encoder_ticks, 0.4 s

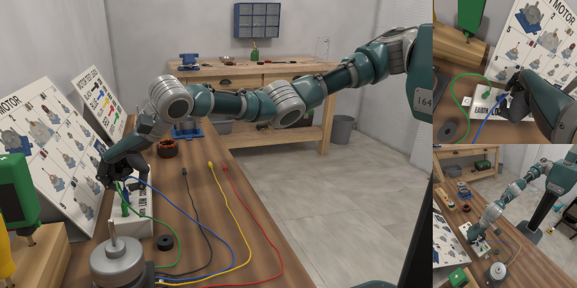R joints 66 7 -34 46 13 -75 46, 788 -114 894, 3 8 -100, 91 -41 -1, 9, tips 17 30 106, 18 64 108, 7 44 74, -10 41 66, -21 39 59. Torso joints 646. Base. Camera 773 449 1222, -29 -88 -38, -95 32 -1
2804,2124,1656,2573,2194,1198,2571,9,17,30,106,18,64,108,7,44,74,-10,41,66,-21,39,59,646,0,0,2048

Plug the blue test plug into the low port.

2806,2125,1658,2567,2195,1202,2568,1,17,35,106,19,57,108,7,44,74,-10,41,66,-21,39,59,646,0,0,2048
